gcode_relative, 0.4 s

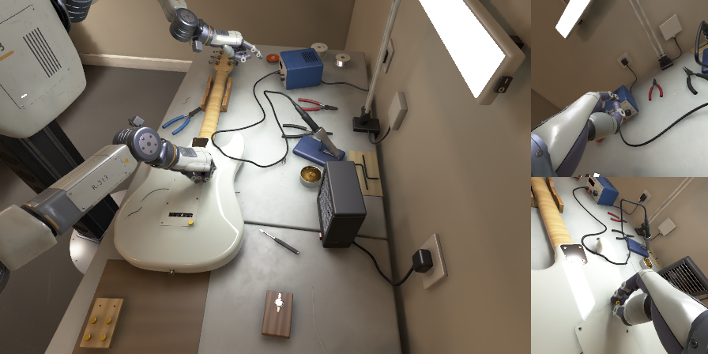R 474 4 83, 0 0 -100, 66 75 0, 2, tips 15 38 124, 24 53 126, 6 57 125, -10 43 56, -22 42 51. L 430 464 138, 32 20 -93, -79 -48 -37, 0, tips 33 -78 94, 29 -110 121, 5 -40 64, -10 -37 59, -22 -37 54. Base. Camera 791 -405 716, -19 58 -79, 95 31 0

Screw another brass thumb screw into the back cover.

T1 G91 G1 X1.5 Y0.6 Z-0.1 A0.3 B0.2 C-43.5 S0.0
